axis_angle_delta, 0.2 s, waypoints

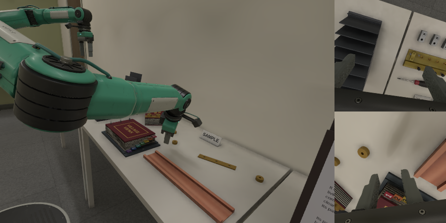R 580 -481 70, 23 36 -90, -82 -43 -38, 35. L 543 197 363, 0 0 -100, 0 100 0, 110. Base. Camera 97 -930 395, 69 66 -31, 71 -71 6

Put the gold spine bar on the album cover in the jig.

right position: 0.3 -1.1 -0.1; rotation: -0.63 0.55 -0.54 13.9; gripper: 3.8
left position: 0.0 0.0 0.0
base: 0.0 0.0 0.0
